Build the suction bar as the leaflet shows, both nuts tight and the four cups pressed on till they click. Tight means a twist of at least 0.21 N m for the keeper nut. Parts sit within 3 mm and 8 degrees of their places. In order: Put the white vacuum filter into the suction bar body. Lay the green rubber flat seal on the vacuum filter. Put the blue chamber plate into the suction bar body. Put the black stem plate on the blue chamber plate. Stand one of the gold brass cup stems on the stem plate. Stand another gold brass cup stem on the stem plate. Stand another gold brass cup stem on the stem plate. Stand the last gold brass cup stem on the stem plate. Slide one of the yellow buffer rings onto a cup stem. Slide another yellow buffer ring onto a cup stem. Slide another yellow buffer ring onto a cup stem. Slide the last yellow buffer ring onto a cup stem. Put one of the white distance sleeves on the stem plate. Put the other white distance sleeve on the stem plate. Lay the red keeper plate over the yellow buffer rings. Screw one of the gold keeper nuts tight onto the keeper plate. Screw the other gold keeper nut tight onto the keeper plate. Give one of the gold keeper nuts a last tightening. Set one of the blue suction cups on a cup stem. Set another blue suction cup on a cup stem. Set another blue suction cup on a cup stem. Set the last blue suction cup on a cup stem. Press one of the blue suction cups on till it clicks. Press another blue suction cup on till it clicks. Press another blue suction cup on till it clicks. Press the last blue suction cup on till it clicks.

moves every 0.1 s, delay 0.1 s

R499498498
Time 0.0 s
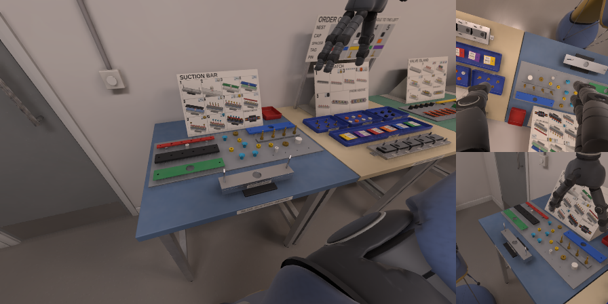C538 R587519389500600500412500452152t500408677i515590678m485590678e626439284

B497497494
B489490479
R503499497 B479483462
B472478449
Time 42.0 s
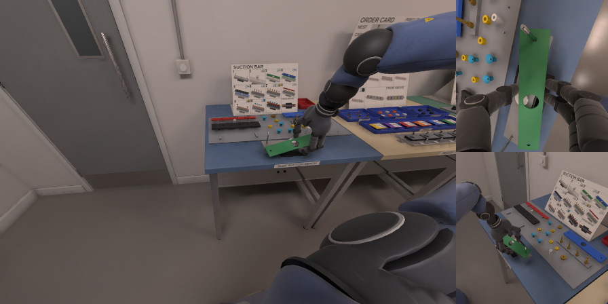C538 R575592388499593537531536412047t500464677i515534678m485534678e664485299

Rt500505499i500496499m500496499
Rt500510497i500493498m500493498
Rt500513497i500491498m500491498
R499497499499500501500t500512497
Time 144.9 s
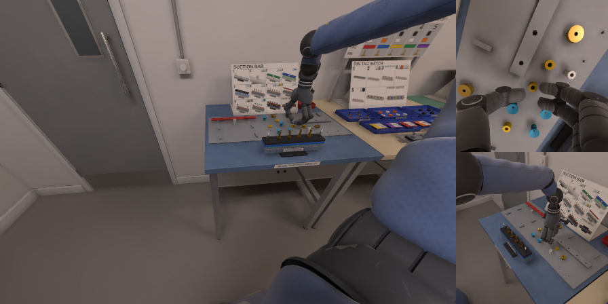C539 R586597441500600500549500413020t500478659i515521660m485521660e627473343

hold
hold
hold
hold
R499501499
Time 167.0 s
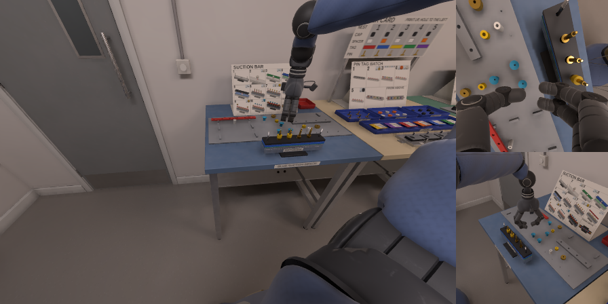C538 R565580419500600499468499405020t500478658i515520660m485520660e631467334

R503513535502518499500
R503513534502518499500
R503512535502518500500
R503513535502519500500
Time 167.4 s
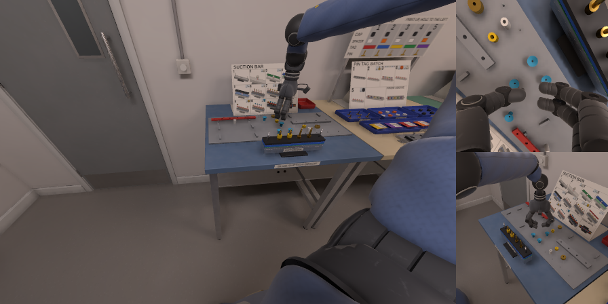C539 R566587434501600499443500418020t500478658i515521660m485520660e624471345

R503513534501518500500
R503513532501517500500
R503513528502515500500
R501511519502510500500
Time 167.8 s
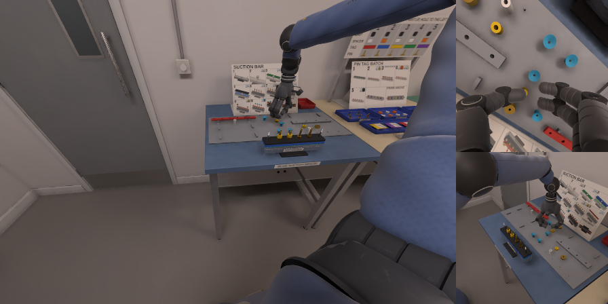C539 R567593450500600499423499436020t500478658i515520660m485520660e617476355

R501509510501506500500
R500504503
hold
hold
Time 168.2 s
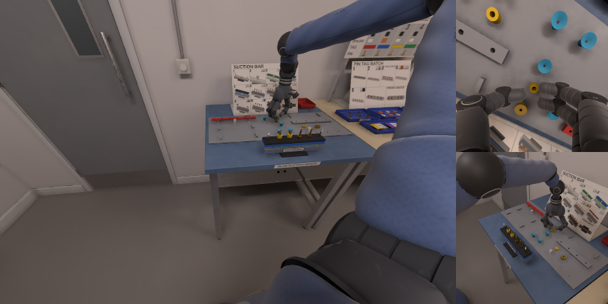C539 R568598456500600499417500445020t500478658i515520660m485520660e615479359

hold
hold
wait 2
R499501498
R499504498
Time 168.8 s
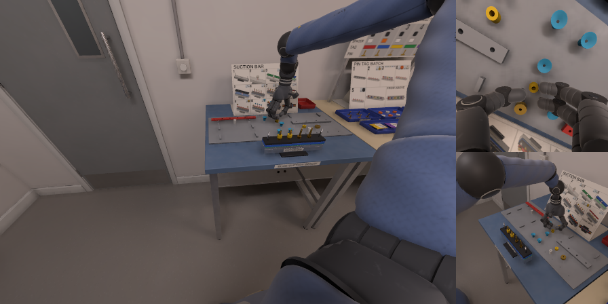C539 R568598456500600500417500445020t500478658i515520660m485520660e615479359

R499508498
R500512498
R500512499
R499509499
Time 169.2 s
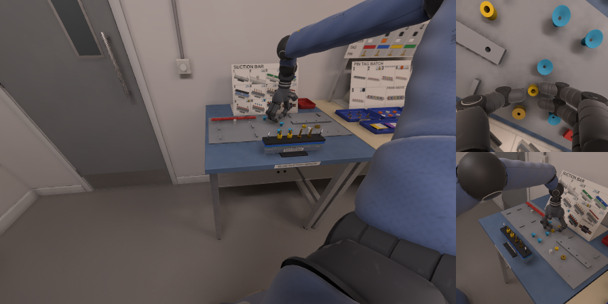C539 R568602456500600500417500445020t500478658i515520660m485520660e616481360

R499504499
hold
hold
Rt500506500i500495500m500496500
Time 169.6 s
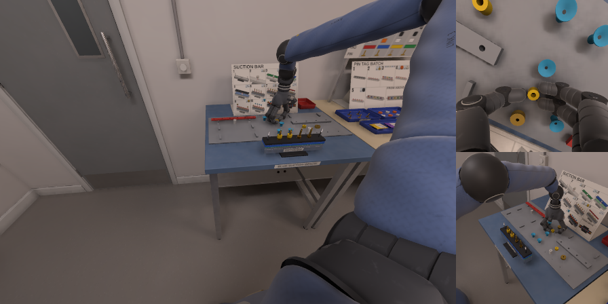C539 R568605456500600500417500445020t500478658i515520660m485520660e616482361

R500499498501501500500
Rm500496500
R500499499500500500500t500503501i500496501m500496501
Rt500498501i500500501m500496501
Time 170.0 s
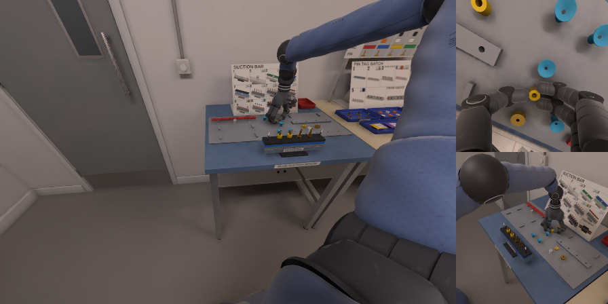C539 R568605456500600501416500445010t500484658i515516660m485516659e617482361

Rt500497500i500501500m500495500
Rt500500499i500499499m500500499
Rt500504498i500497499m500500499
hold
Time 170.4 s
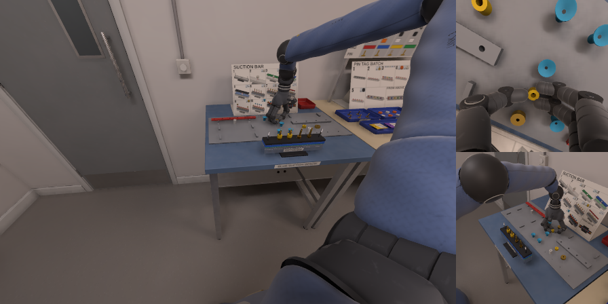C539 R568605456500600500416500445009t500482658i515515660m485514659e616482361

hold
Rt500503499m500499500
hold
hold
R499495498i500497499
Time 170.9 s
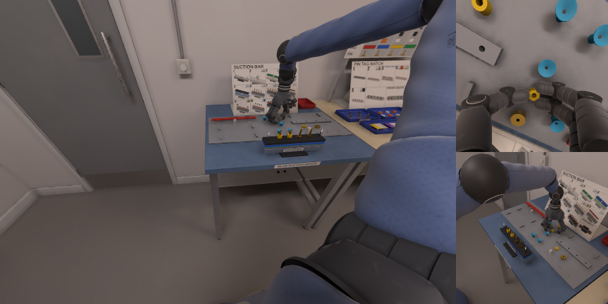C539 R568605456500600500416500445007t500484658i515515660m485514659e616482361

R499491498
R500487497500499499500
R500484494500498500500
R500480487500494500500t500502499i500498499
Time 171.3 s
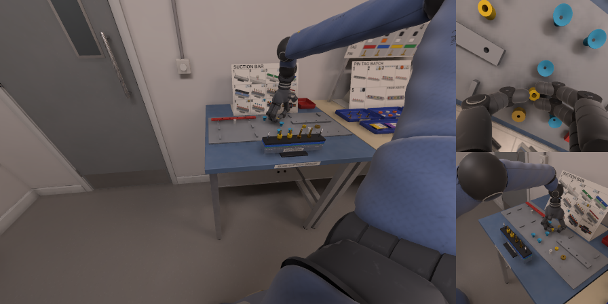C539 R568601455501600500417500444007t500485658i515515660m485514660e616481360

R502478479500489500500
R502478471500485500500
R502481466500483500500
R502483464499482500500i500497499m500498499
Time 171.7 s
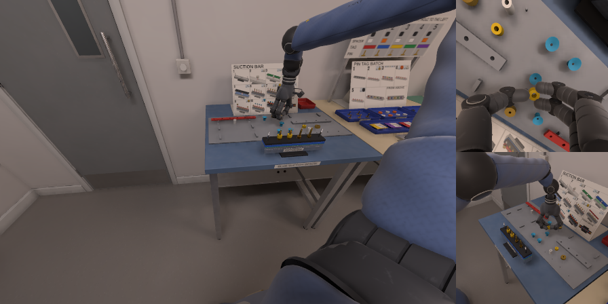C539 R569592444500600501430501428007t500484658i515515660m485514660e623475350

R502483464499482499500
R503483464499482499500
R503483463499482500500t500503499
R503483463499482500500e517497477
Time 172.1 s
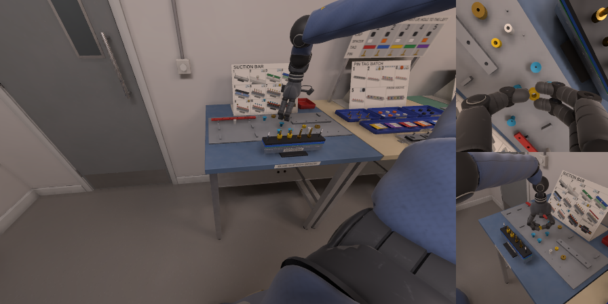C539 R570586430500600501450501414007t500484658i515514660m485514660e628471341

R503483464499482500500
R502483464499482500500
R502483463499482499500
R502485463498482499500e502480471
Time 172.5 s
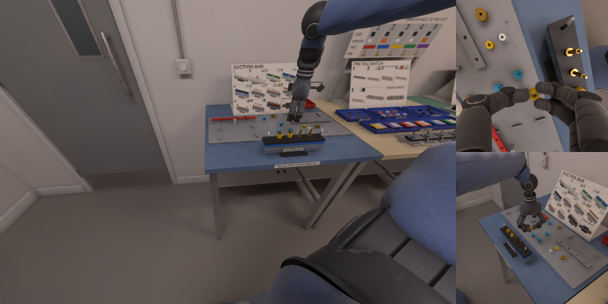C538 R572580415500600502475502403007t500485658i515515660m485514660e636469329

R502488463498482500500e499478469
R502491464499483500500e506488472
R503495467499484500500
R503500476499488500500
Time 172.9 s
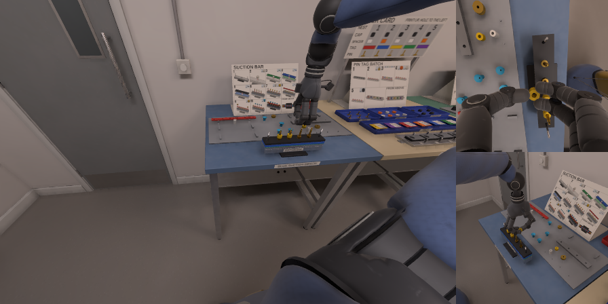C538 R573576400500600501501501400007t500485658i515515660m485514660e639462316

R501504485499493500500
R499503493499496500500
hold
hold
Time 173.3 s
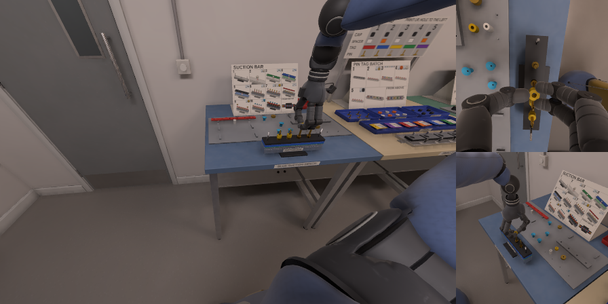C538 R573577395500600500512500401007t500485658i515515660m485514660e642462311

hold
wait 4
R500499498
R500501498i500496498
R500502498
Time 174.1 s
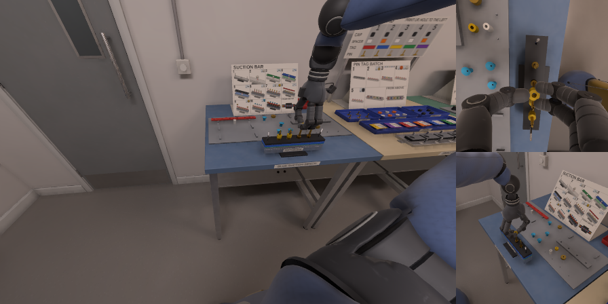C538 R573577395500600500511500401007t500485658i515515660m485514660e642462311

R500503499
R500504499
R500504498
R499504498
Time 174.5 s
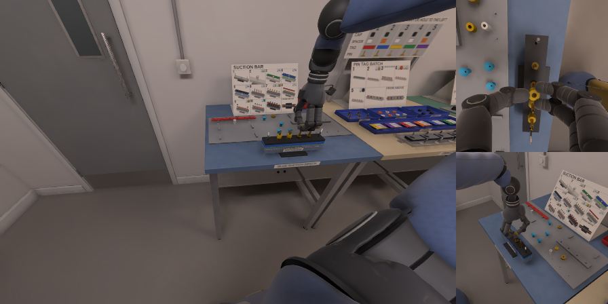C538 R574579395500600500511500401007t500485658i515514660m485514660e642463312

R499504499
R499504499
R500504499
R500505498
